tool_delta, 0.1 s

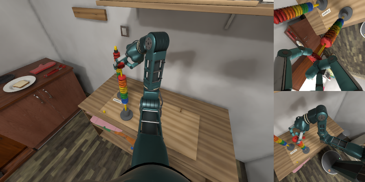R -71 289 474, -60 78 19, 2 25 -97, 48, tips 0 -30 141, -19 -11 99, -39 22 153. Base. Head 23 45. Camera 772, 0 70 71, 100 0 0

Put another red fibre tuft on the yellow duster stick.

R504502506500500500486t500503498i500500500m506496499 B500500500
